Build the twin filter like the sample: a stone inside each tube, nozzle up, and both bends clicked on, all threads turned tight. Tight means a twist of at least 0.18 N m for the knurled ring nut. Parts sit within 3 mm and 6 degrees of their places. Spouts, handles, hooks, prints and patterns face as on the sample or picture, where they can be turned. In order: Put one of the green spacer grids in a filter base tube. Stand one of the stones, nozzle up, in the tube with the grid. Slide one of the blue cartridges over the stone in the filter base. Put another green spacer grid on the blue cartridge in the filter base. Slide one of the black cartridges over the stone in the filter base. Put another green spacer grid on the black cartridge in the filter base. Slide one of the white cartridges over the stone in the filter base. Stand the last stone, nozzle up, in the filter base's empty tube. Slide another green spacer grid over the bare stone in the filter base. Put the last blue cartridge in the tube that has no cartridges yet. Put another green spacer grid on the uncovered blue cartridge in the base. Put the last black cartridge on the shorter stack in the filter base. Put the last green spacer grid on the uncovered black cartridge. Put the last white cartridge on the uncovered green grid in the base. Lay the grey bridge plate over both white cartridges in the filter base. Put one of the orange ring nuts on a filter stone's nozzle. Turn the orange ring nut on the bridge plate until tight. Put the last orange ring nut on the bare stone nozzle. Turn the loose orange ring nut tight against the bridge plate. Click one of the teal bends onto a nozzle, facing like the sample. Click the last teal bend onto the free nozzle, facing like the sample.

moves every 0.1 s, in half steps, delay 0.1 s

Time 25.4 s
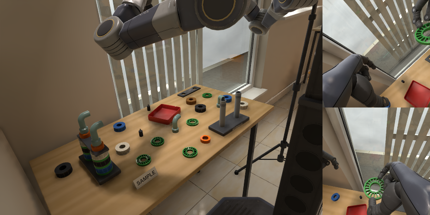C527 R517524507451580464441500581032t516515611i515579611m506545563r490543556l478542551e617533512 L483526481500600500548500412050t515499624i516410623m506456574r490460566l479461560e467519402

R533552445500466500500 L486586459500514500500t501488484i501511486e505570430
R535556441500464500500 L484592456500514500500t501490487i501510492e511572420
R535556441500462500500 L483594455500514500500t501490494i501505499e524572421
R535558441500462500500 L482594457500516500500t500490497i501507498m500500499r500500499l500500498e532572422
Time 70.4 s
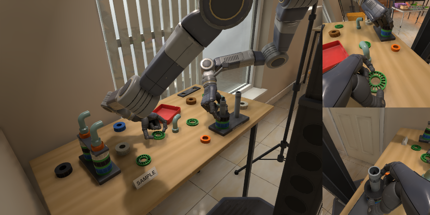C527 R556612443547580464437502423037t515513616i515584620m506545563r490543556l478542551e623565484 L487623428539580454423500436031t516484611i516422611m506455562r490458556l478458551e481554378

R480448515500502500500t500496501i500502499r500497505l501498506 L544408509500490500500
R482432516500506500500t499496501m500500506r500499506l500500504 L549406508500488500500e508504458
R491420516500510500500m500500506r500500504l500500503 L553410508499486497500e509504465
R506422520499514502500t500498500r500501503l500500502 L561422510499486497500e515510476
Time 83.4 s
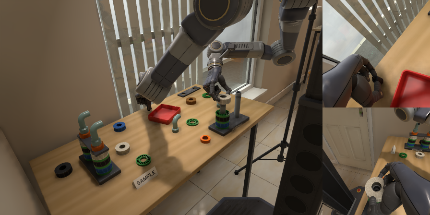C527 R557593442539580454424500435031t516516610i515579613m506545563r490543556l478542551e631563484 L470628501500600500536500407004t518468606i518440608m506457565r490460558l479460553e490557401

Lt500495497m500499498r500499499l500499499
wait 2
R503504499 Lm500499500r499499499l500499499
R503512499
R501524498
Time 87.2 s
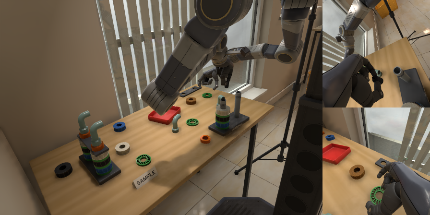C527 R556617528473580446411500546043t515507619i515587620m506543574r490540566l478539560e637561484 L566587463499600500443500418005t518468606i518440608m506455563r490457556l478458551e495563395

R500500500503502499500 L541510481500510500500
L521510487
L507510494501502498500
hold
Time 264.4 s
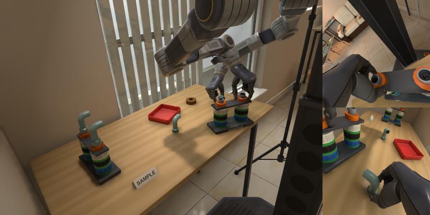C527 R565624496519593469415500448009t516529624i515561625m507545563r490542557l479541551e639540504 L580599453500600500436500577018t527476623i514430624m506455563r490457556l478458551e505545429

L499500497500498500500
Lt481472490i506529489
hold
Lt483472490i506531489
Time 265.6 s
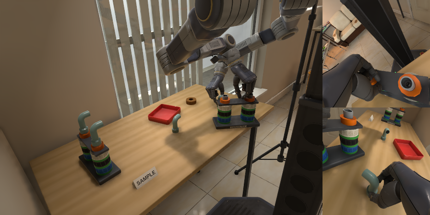C527 R565624496519593469415500448008t516530624i515562625m507545563r490542557l479541551e639540504 L579598454500600500438500579000t512467623i518449621m506456568r490459561l479460556e506545430

Li496481504m500500502r500500502l500500502
Lt501500500i496479504m500500502
Li496478504m500500502r500500502
Li496477503m500500502l500501501
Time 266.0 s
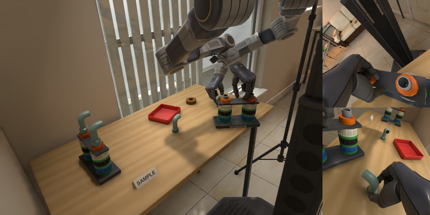C527 R565624496519593469415500448009t515529625i515561626m507545563r490542557l479541551e639540504 L578598454500600500439500579009t515473624i516442623m506456572r490459564l479460558e506545430

Li496476503m500500502r500501501
Li496476502r500501501
Lt501504501i496476502
Li496476501
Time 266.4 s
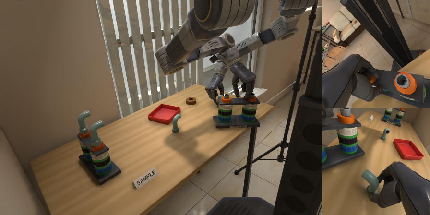C527 R565624496519593469415500448009t515529625i515561626m507545563r490542557l479541551e639540504 L578598454500600500439500579008t514470623i516438625m506456574r490459565l479461559e506544430

Lt502506502i496476501
Lt502508502i496475501
Lt502509502i495475501
Lt502510502i495475501
Lt502511502i495475501
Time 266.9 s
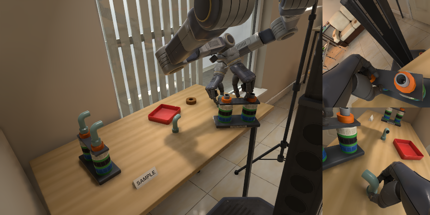C527 R565624496519593469415500448009t515529625i515561626m507545563r490542557l479541551e639540504 L578598454500600500439500579008t514469623i516435625m506456574r490460566l479461559e506544430

Lt500504501
Lt499498500i495484500
Lt499495499i496486500
Li496489500
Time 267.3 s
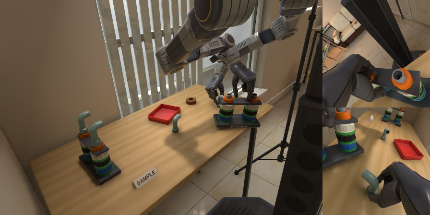C527 R565624496519593469415500448009t515529625i515561626m507545563r490542557l479541551e639540504 L578597453500600499439501579023t516478626i514425627m506456574r490460566l479461559e506544430

Li497491499
Li497493500
Li498494500
Li498494500
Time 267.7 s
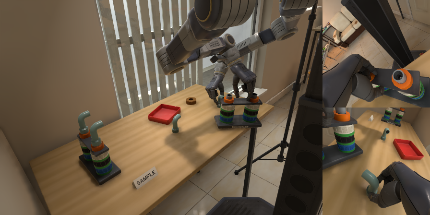C527 R565624496519593469415500448009t515529625i515561626m507545563r490542557l479541551e639540504 L579598453501600499439501579018t515474625i514426626m506456574r490460566l479461559e507545430

Rt501508498i501493498 Li498494500
hold
Lt500499500i500498500
Lt501491498i502511498m500500499r500500499l500499499
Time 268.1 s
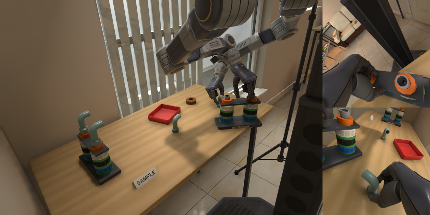C527 R565624496519593469415500448009t516529625i515561626m507545563r490542557l479541551e639540504 L579598453500600500439501579017t515474624i514427626m506456574r490460566l479461559e507545430

Lt501484495i503520495m500500497r500500497l501500497
Lt501481494i503523493
L496498500t499507502i499497501m500500501r500500502l500500501
L491496500r500500502l500500502
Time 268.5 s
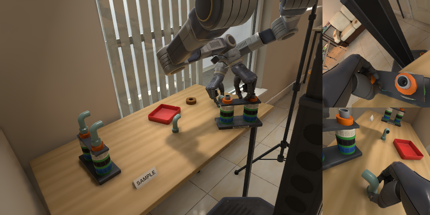C527 R565624496519593469415500448009t516529625i515561626m507545563r490543557l479541551e639540504 L580599453500600500439500579000t516460621i517445622m506456572r490460563l479461557e507545430

L494496499
Lm500500501r500500501l500500501
Lt500502500
L499496497i500499500
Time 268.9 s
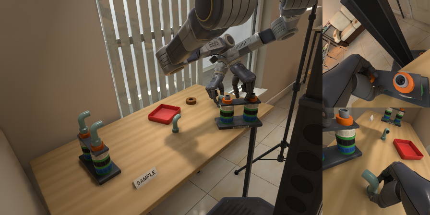C527 R565624496519593469415500448009t516529625i515561626m507545563r490543557l479541551e639540504 L578598454501600500439500579013t515473625i515434625m506456574r490460565l479461559e506545430

L499490497
L496482498
L495474498
L492466499500498500500
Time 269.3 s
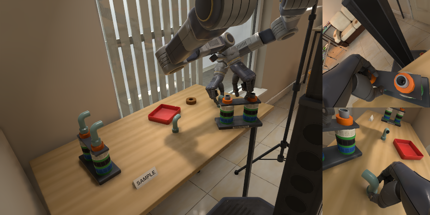C527 R565624496519593469415500448009t516529625i515561626m507545563r490543557l479541551e639540504 L578596454501600500439500579014t515473624i515433625m506456574r490460566l479461560e505544430

L492462499
L494462499
L494462499
L494462499
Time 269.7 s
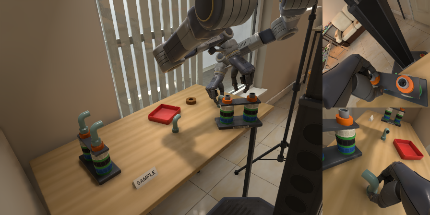C527 R565624496519593469415500448009t516529625i515561626m507545563r490543557l479541551e639540504 L577588454501600500438501578014t515473624i515433625m506456574r490460566l479461560e504542431

L495466498500498500500e490482507
L495474498
L496482498
hold
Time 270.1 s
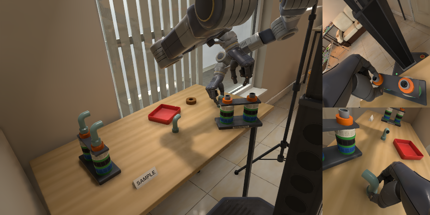C527 R565624496519593469415500448009t516529625i515561626m507545563r490543557l479541551e639540504 L576581454501600500437501578014t515473624i515433625m506456574r490460566l479461560e502539432

hold
L500502496500506500500t500502500i500498500
L498504495500512500500t500510500i500490500
L498508495500520500500t500518500i500482500
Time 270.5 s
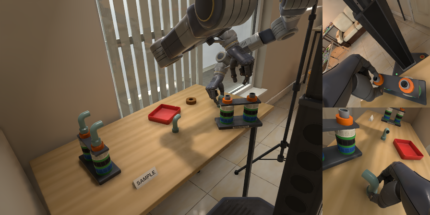C527 R565624496519593469415500448009t516529625i515561626m507545563r490543557l479541551e639540504 L575580454501600500439501579014t515474624i515433625m506456574r490460566l479461560e502538432

L501512494500526500500t500517500i500484500
L501514492500528500500i500490500
L501514494502528501500
Rt502508498 L499512493502528501500
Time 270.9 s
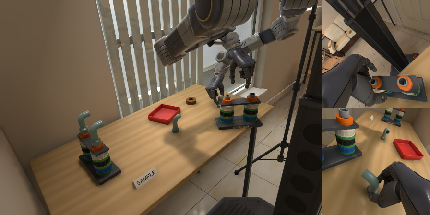C527 R565624496519593469415500448009t516529625i515561626m507545563r490543557l479541551e639540504 L575582454501600499451501587039t515490625i515416625m506456574r490460566l479461560e506538434

L501512494500528500500
L501512494500528500500
L499514493500528500500e518488514
L500514491502528501500e514478517
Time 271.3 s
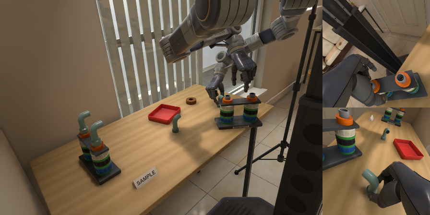C527 R565624496519593469415500448009t517529625i515561626m507545563r490542557l479541551e639540504 L575585453501600500474501597043t515493624i515414625m506456574r490460566l479461560e510537437

L501512494502526501500e514474517
L501518494500522500500e516484514
L500526496500518500500
L500534496500512500500
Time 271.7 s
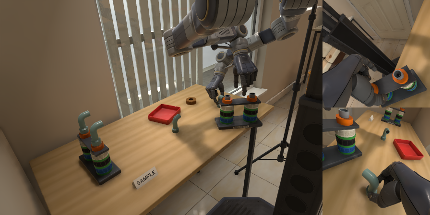C527 R565624496519593469415500448009t517529625i515561626m507545563r490543557l479541551e639540504 L575589452500600500494500600043t515493624i515414625m506456574r490460566l479461560e513532440

L500542496
L500540496
L499534497
L499524497
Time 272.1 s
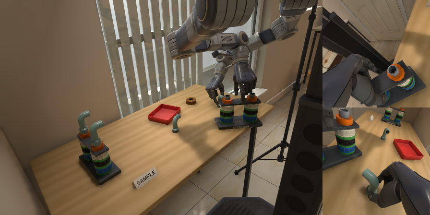C527 R565624496519593469415500448009t517529625i515561626m507545563r490543557l479541551e639540504 L575598451500600499499501600043t515493624i515414625m506456574r490460566l479461560e516536440

L499514497
Rt499508498 L501506498
hold
hold
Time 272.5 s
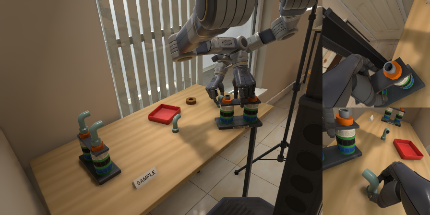C527 R565624496519593469415500448009t517529625i515561626m507545563r490543557l479541551e639540504 L575602451500600500499500600043t515493624i515414625m506456574r490460566l479461560e517537439

Lt500496500i500504500
Lt500488500i500512500
Lt500488500i500512500
Lt500490500i500512500
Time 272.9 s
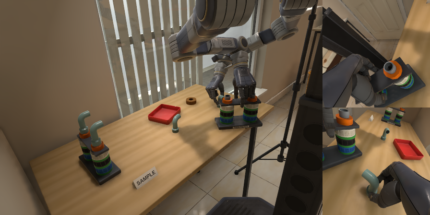C527 R565624496519593469415500448008t516529625i515561626m507545563r490543557l479541551e639540504 L575602451500600500499500600040t515491624i515416625m506456574r490460566l479461560e517537439

Lt500499500i500501500
Lt501490498i502513497m500500499r500500499l500500499
Lt502476495i503526493m500500497r500500497l501500497
Lt503466490i505535488
Lm500500497r500500497
Lt503465489i504536487m500500497r500500497l501500497
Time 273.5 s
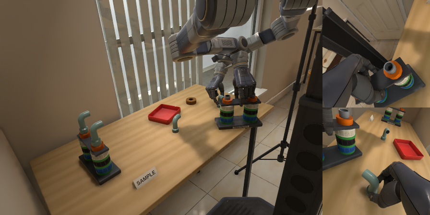C527 R565624496519593469415500448008t516529625i515561626m507545563r490543557l479541551e639540504 L575602451500600500499500600027t515482624i515425625m506456572r490460564l479461558e517537439

Lm500500497
Lm500500497r500500497
Lm500500497r500500497l500500498
hold
